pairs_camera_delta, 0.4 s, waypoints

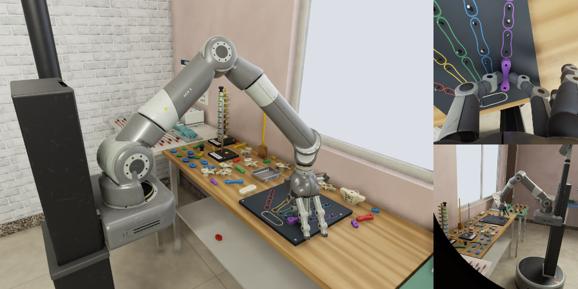R 294 255 994, 0 94 34, 20 33 -92, 9, tips 0 -18 176, 30 115 165, 0 14 178, -30 115 165. Base. Camera 644, 0 -93 -37

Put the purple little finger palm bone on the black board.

position x=-3 y=-11 z=-1 rotation rx=+0.0 ry=-0.2 rz=-0.1 grip=+7 thumb thumb_x=+0 thumb_y=-3 thumb_z=+0 index index_x=+0 index_y=+0 index_z=+0 middle middle_x=+0 middle_y=+3 middle_z=+0 ring ring_x=+0 ring_y=+0 ring_z=+0
